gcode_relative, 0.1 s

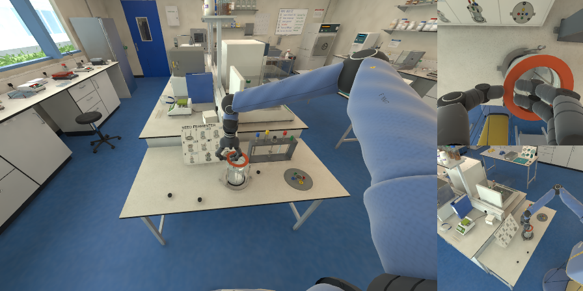R 752 -147 1000, 0 0 -100, -2 -100 0, 17, tips 0 -22 158, 15 18 160, -15 17 160. Base. Camera 143 -16 1637, 76 -9 -65, -12 -99 0

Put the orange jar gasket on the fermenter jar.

G91 G1 X0.2 Y0.1 Z-4.5 A0.0 B0.0 C0.0 S1.9
